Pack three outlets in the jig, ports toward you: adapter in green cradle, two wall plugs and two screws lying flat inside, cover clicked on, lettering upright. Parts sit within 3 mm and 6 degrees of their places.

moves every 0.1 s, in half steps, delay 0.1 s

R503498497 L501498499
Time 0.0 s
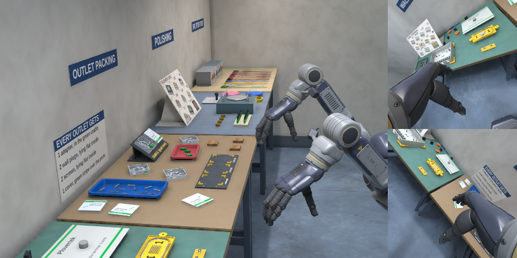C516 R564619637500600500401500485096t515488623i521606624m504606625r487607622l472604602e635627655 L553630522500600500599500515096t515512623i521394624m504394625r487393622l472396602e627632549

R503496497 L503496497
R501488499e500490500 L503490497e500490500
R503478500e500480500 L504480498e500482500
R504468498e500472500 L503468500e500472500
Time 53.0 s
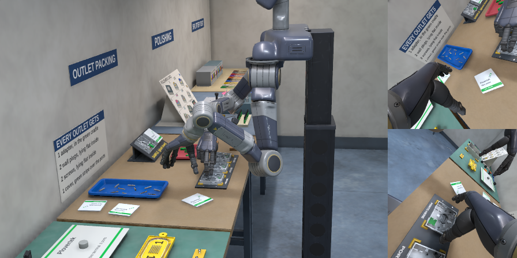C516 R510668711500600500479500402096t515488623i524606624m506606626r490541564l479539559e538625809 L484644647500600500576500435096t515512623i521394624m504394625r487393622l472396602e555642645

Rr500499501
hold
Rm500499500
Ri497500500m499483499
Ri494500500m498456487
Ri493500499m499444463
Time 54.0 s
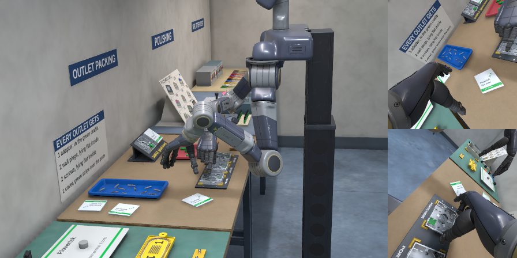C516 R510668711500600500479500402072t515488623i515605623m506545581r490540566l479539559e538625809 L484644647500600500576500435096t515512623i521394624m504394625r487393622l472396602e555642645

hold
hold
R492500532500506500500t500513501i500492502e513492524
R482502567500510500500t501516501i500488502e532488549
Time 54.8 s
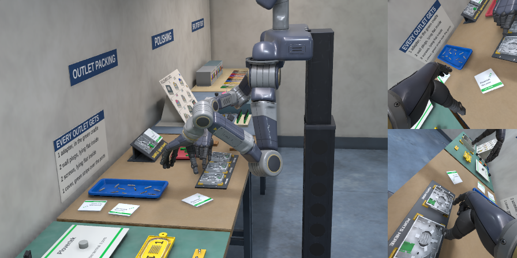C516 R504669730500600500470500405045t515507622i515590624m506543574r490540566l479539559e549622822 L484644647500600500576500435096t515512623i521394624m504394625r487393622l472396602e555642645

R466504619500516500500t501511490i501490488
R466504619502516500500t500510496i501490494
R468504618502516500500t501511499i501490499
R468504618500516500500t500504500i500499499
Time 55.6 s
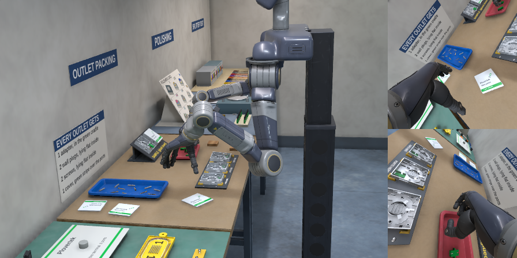C516 R488671786500600500446500416015t517525606i517568608m506544574r490540566l479539559e571612837 L484644647500600500576500435096t515512623i521394624m504394625r487393622l472396602e555643645

R476502588500512500500t500501500e501492504
R483502562500508500500t501504499i501495498m500500498r500501498l500500499
R492500532502504500500t500499500i500499500m501500500r500500499l501500500
Rt500503499i500496499m500500499r500500499l500500499
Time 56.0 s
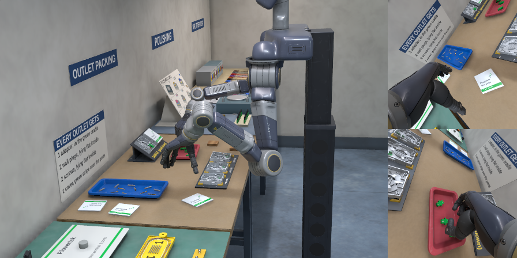C516 R483672802500600499440499420012t517528606i518565607m506543574r490540566l479539560e571611838 L484644647500600500576500435096t515512623i521394624m504394625r487393622l472396602e555642645

R502500500t500501501i499502501m500500501r500500501l500500501
hold
R502504500500502502500t500497501i499505501
R500524500500504502500t500497500
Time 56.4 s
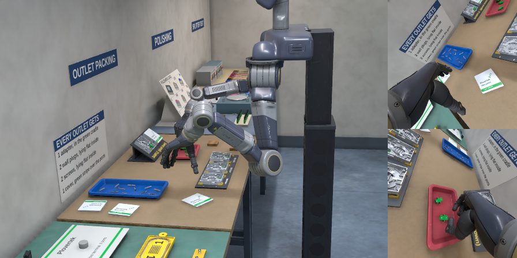C516 R483672804500600500440500420010t517529607i518565608m506543574r490540566l479539560e571611838 L484644647500600500576500435096t515512623i521394624m504394625r487393622l472396602e555642645

R500546500500506500500
R500554500500506500500
R500548500e496518489
R500534500e495510493
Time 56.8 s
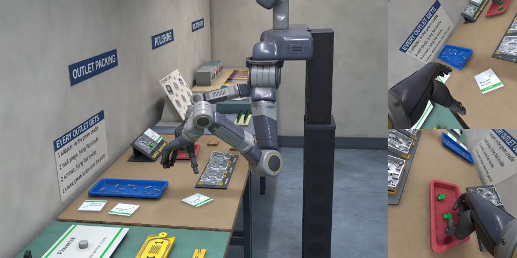C516 R482682804500600500436500423014t517527607i517568608m506543574r490540566l479539560e571616834 L484644647500600500576500435096t515512623i521394624m504394625r487393622l472396602e555642645

R502520498
R502508500
hold
hold
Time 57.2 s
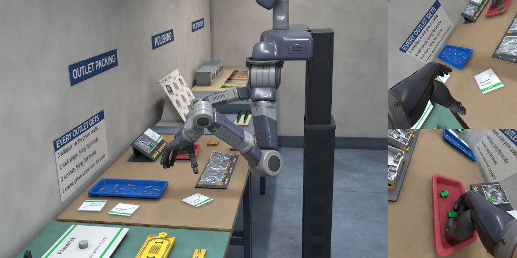C516 R482685804499600500436500423014t517527606i517567607m506543574r490540566l479539560e571617834 L484644647500600500576500435096t515512623i521394624m504394625r487393622l472396602e555642645

R502494500
R502486500
R502486500
hold
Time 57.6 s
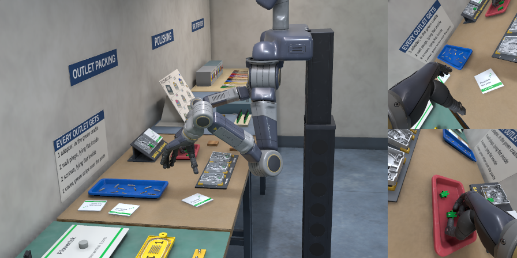C516 R482684804500600500436500423014t517527606i517568608m506543574r490540566l479539560e571617834 L484644647500600500576500435096t515512623i521394624m504394625r487393622l472396602e555642645

hold
Rt500504500i501495500
Rt500505500
Ri501494500
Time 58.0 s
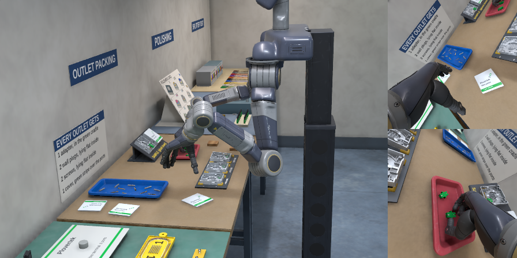C516 R482683804500600500436500423011t517529606i518565608m506543574r490540566l479539560e571616834 L484644647500600500576500435096t515512623i521394624m504394625r487393622l472396602e555642645

Ri500494500
Rt500501500i500494500
Rt500498500i500498499l500500499
Rt500501498i500497497m500500498r500500497l500500498
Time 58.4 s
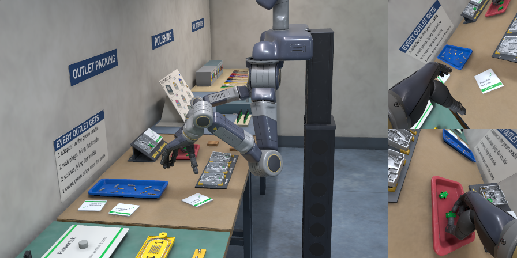C516 R482683804500600500436500423006t517530607i518560609m506543574r490540566l479539560e571616834 L484644647500600500576500435096t515512623i521394624m504394625r487393622l472396602e555642645

Rm500500497l501500497
Rt501504498i501497499m500500497r500500497
Rt500503499m500500497r500500497l501500497
Ri501496499m500500497
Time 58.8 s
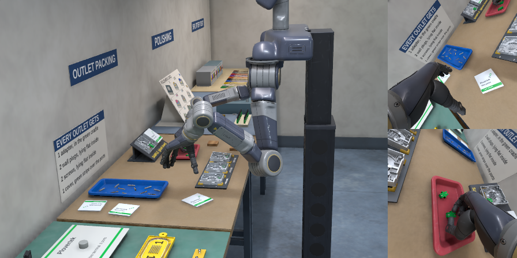C516 R482683804500600500436500423006t518531606i518561608m506543570r490540562l479539557e571616834 L484644647500600500576500435096t515512623i521394624m504394625r487393622l472396602e555642645

Rm500500497r500501497
Rl500501499
Rr499501499
hold
Rt500501499
R502500498
